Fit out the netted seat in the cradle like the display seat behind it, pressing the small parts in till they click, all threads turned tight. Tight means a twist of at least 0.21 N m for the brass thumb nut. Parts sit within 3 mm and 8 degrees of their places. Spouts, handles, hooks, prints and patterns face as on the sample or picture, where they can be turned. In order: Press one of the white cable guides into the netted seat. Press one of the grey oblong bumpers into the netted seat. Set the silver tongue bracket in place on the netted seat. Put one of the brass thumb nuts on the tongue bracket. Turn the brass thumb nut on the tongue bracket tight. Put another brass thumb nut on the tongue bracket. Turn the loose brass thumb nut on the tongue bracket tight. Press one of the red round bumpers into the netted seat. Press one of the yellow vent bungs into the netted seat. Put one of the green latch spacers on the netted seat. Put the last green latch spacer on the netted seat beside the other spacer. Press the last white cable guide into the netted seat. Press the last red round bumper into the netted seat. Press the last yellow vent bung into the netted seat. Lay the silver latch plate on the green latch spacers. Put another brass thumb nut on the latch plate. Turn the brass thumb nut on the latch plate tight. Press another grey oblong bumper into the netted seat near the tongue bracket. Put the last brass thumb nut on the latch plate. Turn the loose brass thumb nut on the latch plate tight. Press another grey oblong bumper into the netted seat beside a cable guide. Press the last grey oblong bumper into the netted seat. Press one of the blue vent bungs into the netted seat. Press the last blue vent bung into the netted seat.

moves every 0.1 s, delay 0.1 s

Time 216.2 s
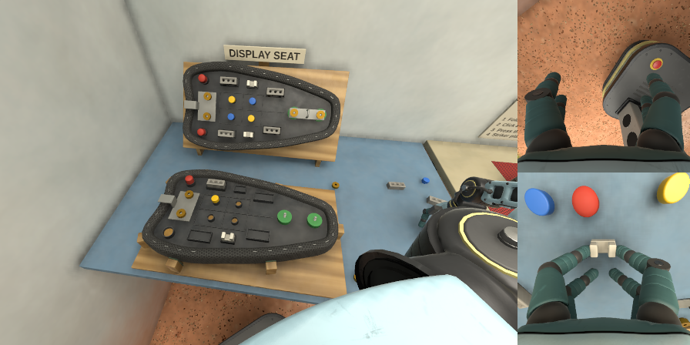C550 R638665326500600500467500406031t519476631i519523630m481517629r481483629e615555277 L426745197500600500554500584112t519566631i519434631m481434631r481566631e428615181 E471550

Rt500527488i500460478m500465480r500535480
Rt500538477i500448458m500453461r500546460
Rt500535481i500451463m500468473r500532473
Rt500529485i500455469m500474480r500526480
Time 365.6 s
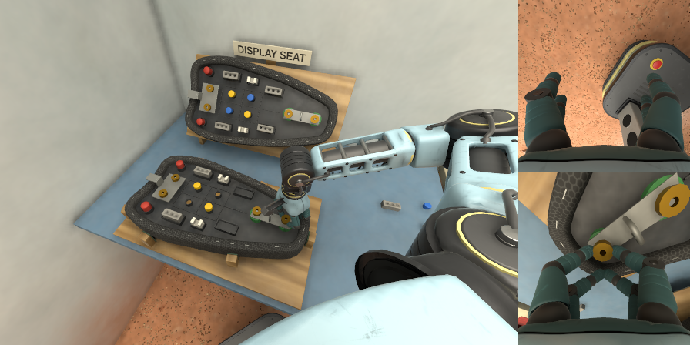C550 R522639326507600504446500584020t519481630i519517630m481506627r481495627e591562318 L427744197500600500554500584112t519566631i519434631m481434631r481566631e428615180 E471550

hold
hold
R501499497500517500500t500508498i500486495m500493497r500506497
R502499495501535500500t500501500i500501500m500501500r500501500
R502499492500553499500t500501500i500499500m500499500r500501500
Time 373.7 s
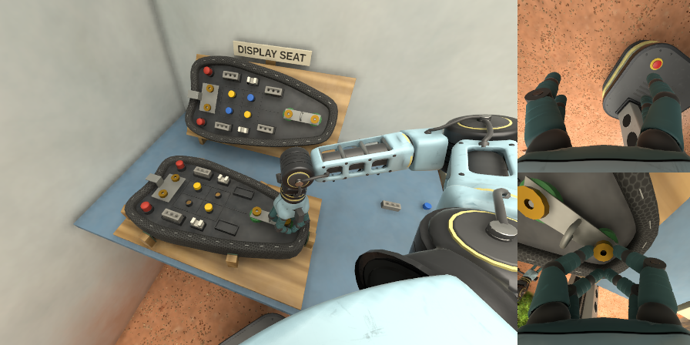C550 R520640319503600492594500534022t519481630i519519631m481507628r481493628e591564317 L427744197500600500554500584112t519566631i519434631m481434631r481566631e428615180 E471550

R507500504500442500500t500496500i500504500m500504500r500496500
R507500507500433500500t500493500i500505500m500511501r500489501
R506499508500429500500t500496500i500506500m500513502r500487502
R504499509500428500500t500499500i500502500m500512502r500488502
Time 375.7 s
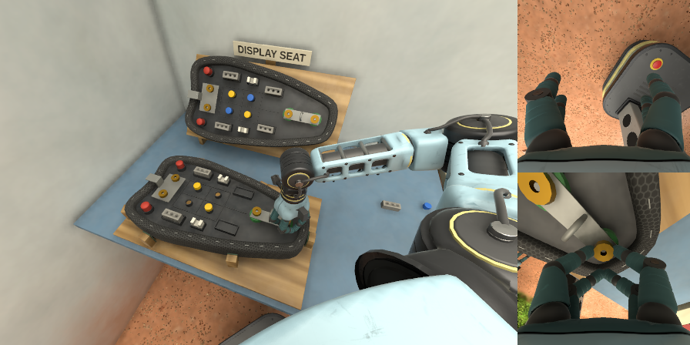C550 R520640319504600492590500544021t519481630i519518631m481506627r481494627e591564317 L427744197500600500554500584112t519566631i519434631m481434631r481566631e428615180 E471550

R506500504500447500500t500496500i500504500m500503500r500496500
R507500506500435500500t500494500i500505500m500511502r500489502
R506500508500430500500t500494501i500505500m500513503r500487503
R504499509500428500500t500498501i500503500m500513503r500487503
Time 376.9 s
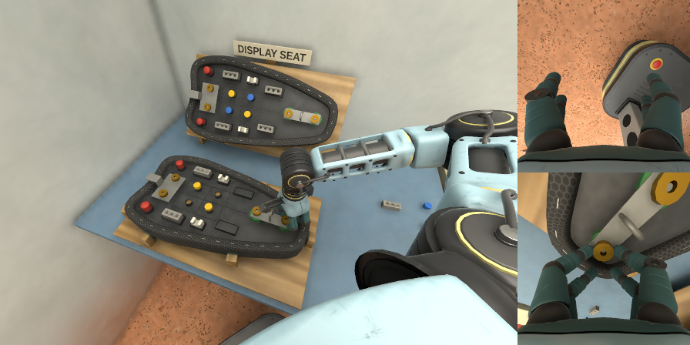C550 R522639325508600503467500594022t519481631i519519631m481514630r481486630e591562318 L427744197500600500554500584112t519566631i519434631m481434631r481566631e428615180 E471550

R499499490500571500500t500515495i500478491m500490496r500510496
R497499490500572500500t500513496i500481493m500492497r500508497
R495499490500573500500i500482493m500493497r500507497
R493499492500570500500t500511496i500484494m500495498r500505498e499500500
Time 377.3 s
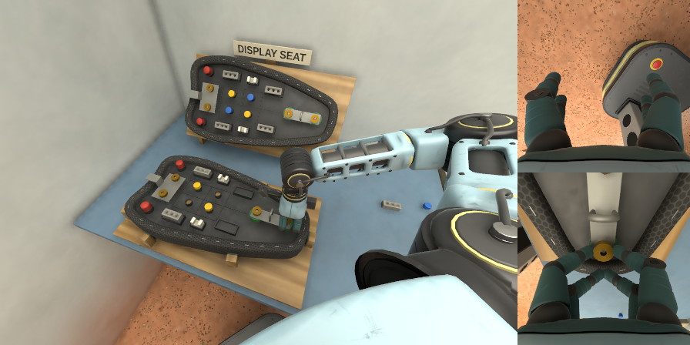C550 R522640321507600496549500587021t519481630i519518630m481506627r481494627e591564317 L427744197500600500554500584112t519566631i519434631m481434631r481566631e428615180 E471550

R493499493500564500500t500508498i500488496m500499500r500501500e499499500
R495499496t500504499i500494498
R499499499500505500500t500501500i500499500m500499500r500501500
R503499501500471500500t500498500i500502500m500501500r500499500
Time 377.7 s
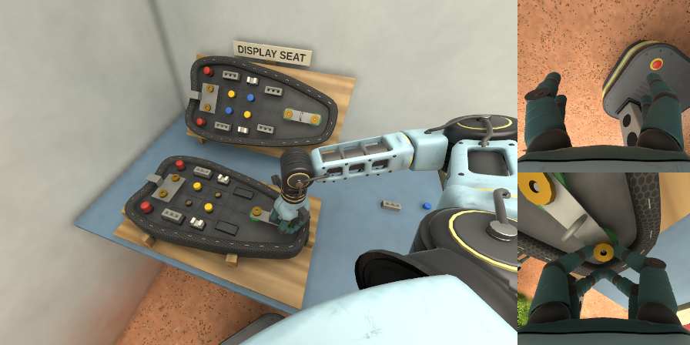C550 R520640319503600492591500542022t519481631i519519631m481507628r481493628e591564317 L427745197500600500554500584112t519566631i519434631m481434631r481566631e428615180 E471550

R506499504500447500500t500496500i500503500m500504500r500496500
R507500506500435500500t500493500i500506500m500511501r500489501
R506500508500430500500t500496500i500506500m500513502r500487502
R504500509500428500500i500503500m500512502r500488502
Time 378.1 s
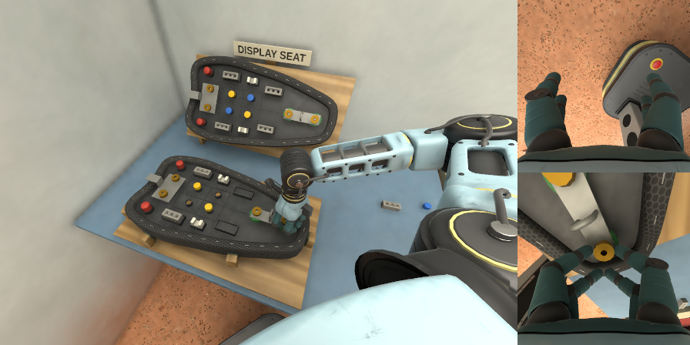C550 R522640320506600495563500578030t519477631i519523631m481511628r481489628e591564317 L427745197500600500554500584112t519566631i519434631m481434631r481566631e428615180 E471550

R502499510500428500500m500509502r500491502
R500499509500430500500t500504500i500495500m500499502r500501502e499495502
R499500508500436500500m500498501r500502501
Rt500504500i500495500m500496500r500504500
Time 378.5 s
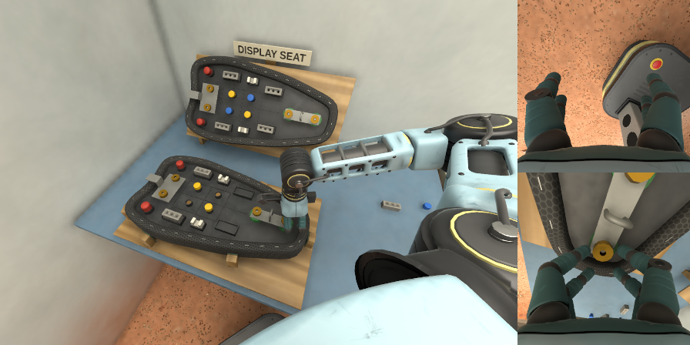C550 R523640324508600501488500599033t519476631i519525631m481522631r481478631e591563318 L427745197500600500554500584112t519566631i519434631m481434631r481566631e428615180 E471550

R500500500501495500500t500504500i500495500m500498500r500502500
R502500495501529500500t500509497i500486495m500486495r500514495
R502500492500553500500t500520491i500470485m500469484r500530484
R500500490500565500500t500524488i500466480m500467480r500533480
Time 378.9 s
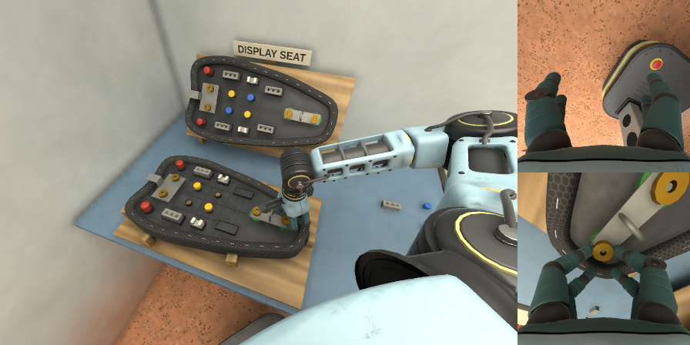C550 R522640325508600503467500594023t519480631i519519631m481516630r481484630e591563318 L427744197500600500554500584112t519566631i519434631m481434631r481566631e428615180 E471550

R498499489500570500500t500520491i500469483m500480488r500520488
R497499490500572500500t500519492i500471485m500483491r500517491
R495499490500573500500t500518493i500472486m500485492r500516492
R493499492500570500500t500517494i500473488m500485493r500515493e501499500
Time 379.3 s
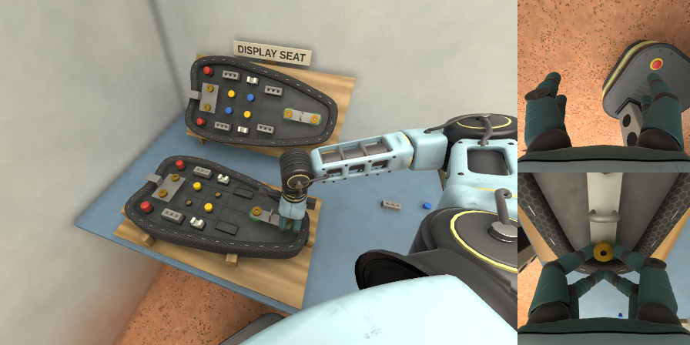C550 R522640321507600496549500587020t519482630i519518630m481505626r481495626e591564317 L427744197500600500554500584112t519566631i519434631m481434631r481566631e428615180 E471550

R493499493500564500500t500516494i500475488m500487493r500513493
R495499496t500508498i500487496m500493497r500507497
R499499499500506500500t500500499i500499500m500500499r500500499
R503499502500471500500t500498500i500502500m500502500r500498500
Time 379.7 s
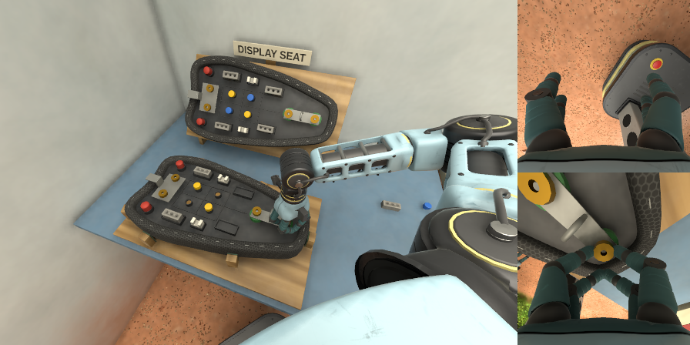C550 R520640319504600492591500542021t519481630i519519631m481506627r481494627e591564317 L427744197500600500554500584112t519566631i519434631m481434631r481566631e428615180 E471550

R506499504500447500500t500496500i500504500m500504500r500496500
R507499506500435500500t500496500i500504499m500504500r500496500
R506499508500430500500
R504500509500428500500t500499500i500501500m500508501r500492501
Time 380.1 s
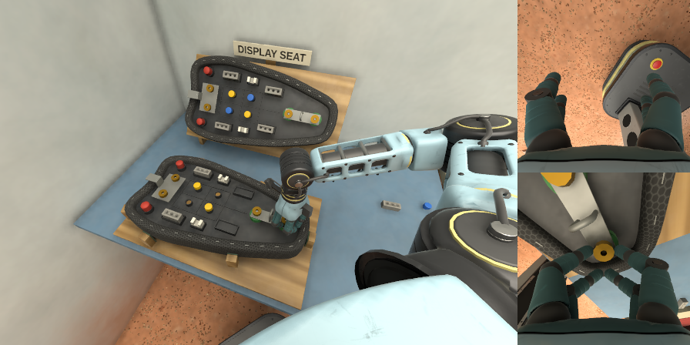C550 R522640320507600495563500578028t519478630i519522631m481509627r481491627e591564317 L427744197500600500554500584112t519566631i519434631m481434631r481566631e428615180 E471550

R502500510500427500500t500500501i500501501m500511503r500489503e499495502
R500500509500430500500t500503501i500497501m500506504r500494504
R499499508500436500500i500496501
Rt500504500i500495500
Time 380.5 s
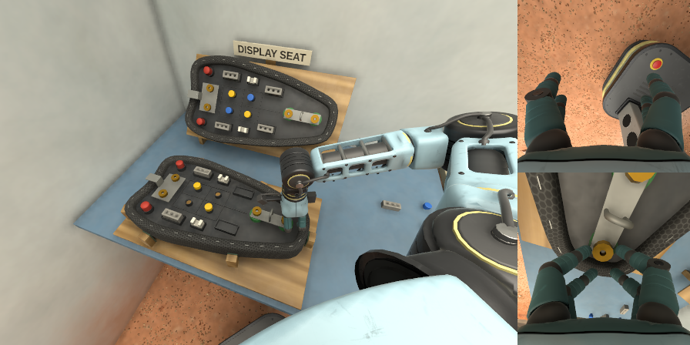C550 R522640324508600502479500598029t519478631i519523631m481518630r481482630e591562318 L427744197500600500554500584112t519566631i519434631m481434631r481566631e428615180 E471550

R501500500500495500500t500504499i500494498m500496499r500504499
R501500496500529500500t500513495i500480491m500481491r500519491
R502500492500553500500t500520491i500470484m500471484r500529484
R500500490500565500500i500472486m500476487r500523487
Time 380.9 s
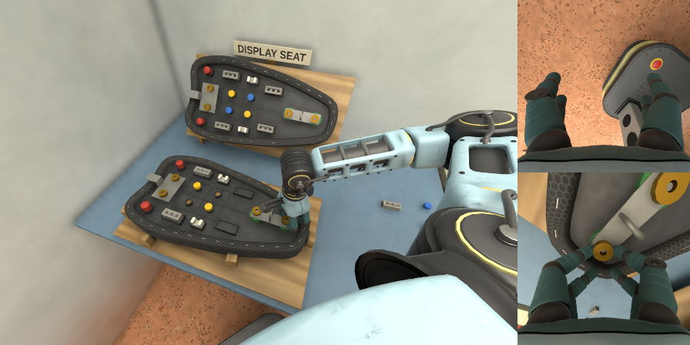C550 R522640324508600502474500597021t519481630i519518630m481508627r481492627e591563318 L427744197500600500554500584112t519566631i519434631m481434631r481566631e428615180 E471550

R499499489500571500500t500519492i500472487m500484492r500516492
R497499489500572500500t500518493i500473488r500515493
R495499490500573500500m500485493r500514493
R493499492500570500500t500517494i500475488m500487493r500513493e499500500
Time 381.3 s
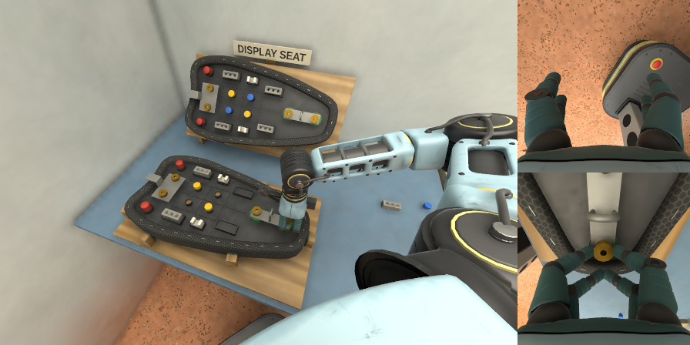C550 R522640321507600496550500587020t519482630i519518630m481505626r481495626e591564317 L427744197500600500554500584112t519566631i519434631m481434631r481566631e428615180 E471550

R492499493500564500500t500515495i500477490m500489494r500511494e498499501
R494499495500550500500t500513496i500480492m500492496r500508496
R496499497500531500500t500511496i500483493m500494497r500505497
Rt500509497i500485495m500497499r500503499
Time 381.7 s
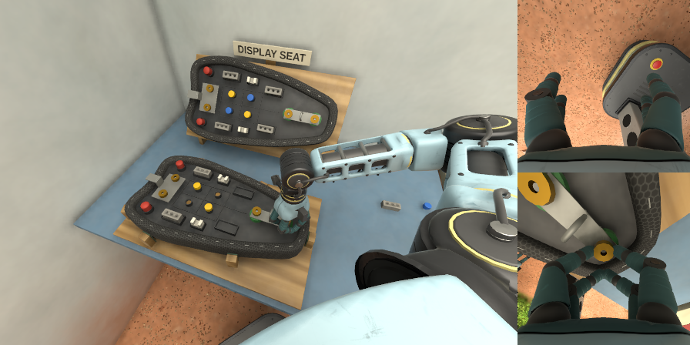C550 R520640319504600493591500542020t519482630i519518630m481506627r481494627e591564317 L427744197500600500554500584112t519566631i519434631m481434631r481566631e428615180 E471550

Rt500508498i500488496m500499500r500501500
Rt500507498i500489496m500501500r500501500
Rt500506498r500500501
R500499499500497500500t500504499i500493498
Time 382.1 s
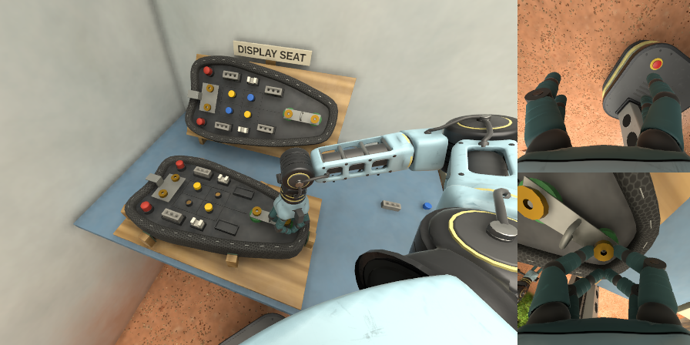C550 R520640319503600492596500529022t519481630i519519631m481507628r481493628e591564317 L427744197500600500554500584112t519566631i519434631m481434631r481566631e428615180 E471550

R502499500500483500500t500502500i500497500m500499500
R504500502500465500500t500499500i500501500m500500501r500499499
R506500504500448500500t500497500i500503500m500502501r500497500
R507500505500437500500t500495500i500505500m500505501r500495500
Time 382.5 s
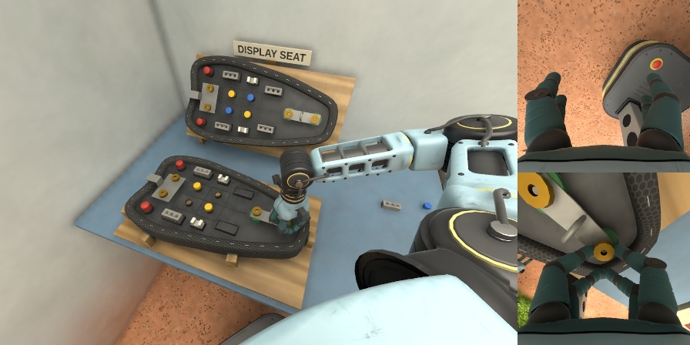C550 R520640319504600493586500550024t519480631i519520631m481508628r481492628e591564317 L427744197500600500554500584112t519566631i519434631m481434631r481566631e428615180 E471550

R506499507500431500500t500494500i500506500m500513502r500488502
R505499508500429500500t500497500i500504500m500513502r500487502
R503500509500428500500i500501500m500511502r500489502
R502500510500428500500t500504501i500495500m500501502r500499502e499496501
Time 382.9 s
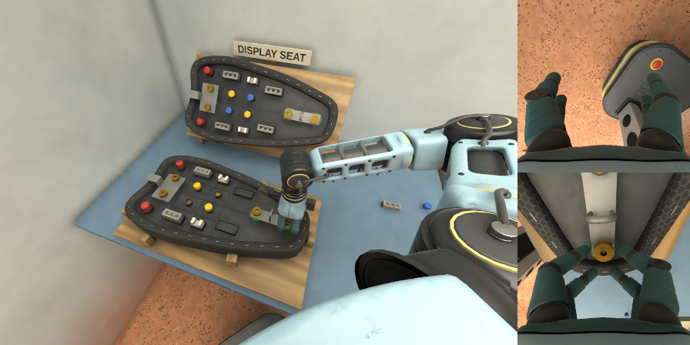C550 R522640322508600498528500596035t519475631i519526631m481519630r481481630e591564317 L427744197500600500554500584112t519566631i519434631m481434631r481566631e428615180 E471550

R500500509500433500500t500504500m500498501e498494502
R499499507500444500500t500505500i500495500e499496501
R499499502500477500500t500504499i500494498m500494498r500505499
R501500497500512500500t500515495i500478491m500478491r500521491
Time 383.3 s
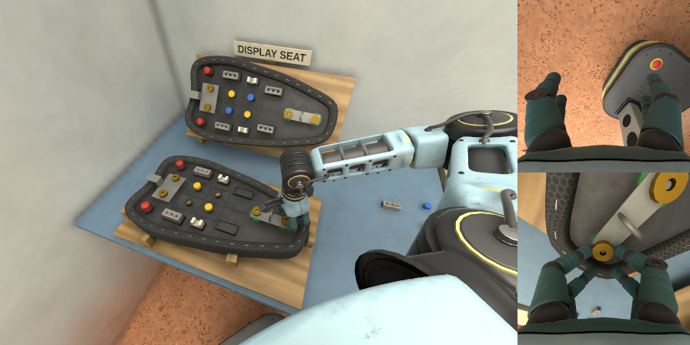C550 R522640325507600503459500591026t519479631i519521631m481519631r481481631e591562318 L427744197500600500554500584112t519566631i519434631m481434631r481566631e428615180 E471550

R502500493500543500500t500524489i500465481m500465480r500534481
R501500491500560500500t500519492i500472487m500476487r500524487
R500499490500569500500t500515494i500477490m500489494r500511494
R498499489500571500500t500512495i500481492m500493496r500507496
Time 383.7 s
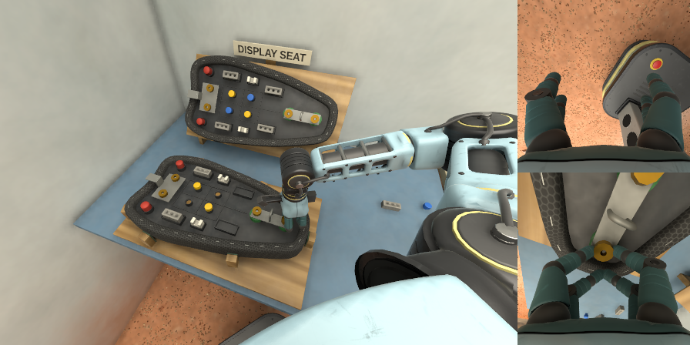C550 R523640323508600500501500600020t519482630i519518630m481505626r481494626e591563318 L427744197500600500554500584112t519566631i519434631m481434631r481566631e428615180 E471550

R496499490500572500500t500510497i500484494m500495498r500505498
R494499491500572500500t500509497i500486495m500497499r500503499e499500500
R493499492500567500500
R493500494500556500500t500507498i500490497m500498499r500502499
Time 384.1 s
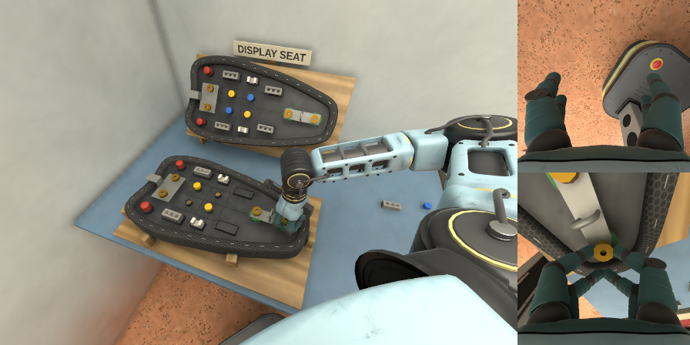C550 R521640320505600494579500561021t518481630i519518630m481506627r481493627e591564317 L427744197500600500554500584112t519566631i519434631m481434631r481566631e428615180 E471550

R497500497500523500500t500502500i500496499m500499500r500501500
R501499500500488500500t500499500i500501500m500501500r500499500
R505499503500457500500t500497500i500503500m500503500r500497500
R507500505500440500500t500495500i500504500m500505500r500495500
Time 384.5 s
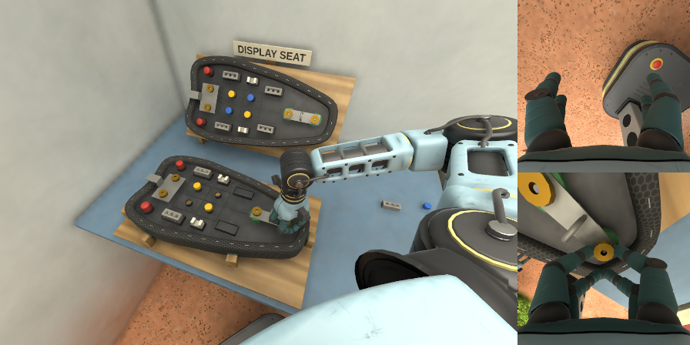C550 R521640319505600493582500558025t518480630i519521631m481507627r481492627e591564317 L427744197500600500554500584112t519566631i519434631m481434631r481566631e428615180 E471550

R506500507500432500500t500494500i500505500m500513502r500489502
R505500508500429500500t500497500i500505500m500514503r500488503
R503499509500428500500i500502500m500512503r500489503e499495502
R501499510500428500500t500504500i500496500m500501502r500499502
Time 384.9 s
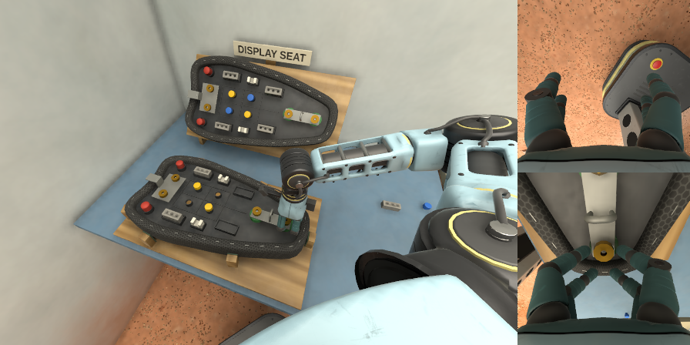C550 R522640322508600498518500598035t518475631i519526631m481520630r481480630e591564317 L427744197500600500554500584112t519566631i519434631m481434631r481566631e428615180 E471550

R499499509500433500500m500498501r500502501
R498500507500444499500t500504501m500497501
R500500503501477500500t500504500i500496500
R501500498500512500500i500495499m500495499r500505499
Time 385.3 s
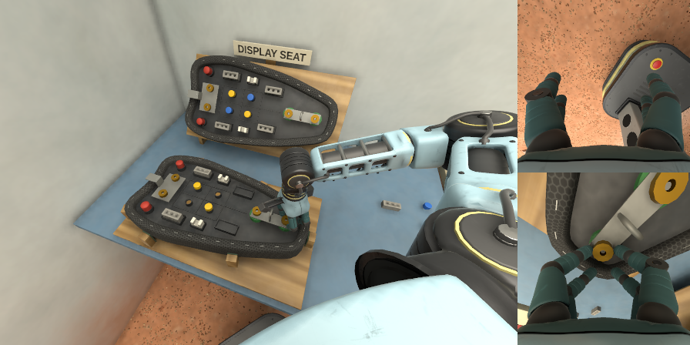C550 R522640325508600504457500590026t518479631i519521631m481519631r481482631e591563318 L427744197500600500554500584112t519566631i519434631m481434631r481566631e428615180 E471550

R502500493500543500500t500513495i500480492m500480491r500520491
R501500491500560500500t500519492i500471486m500471485r500529485
R500499489500568500500t500517492i500474487m500478488r500522488
R498499489500571500500t500516494i500476490m500487494r500513494e500499500
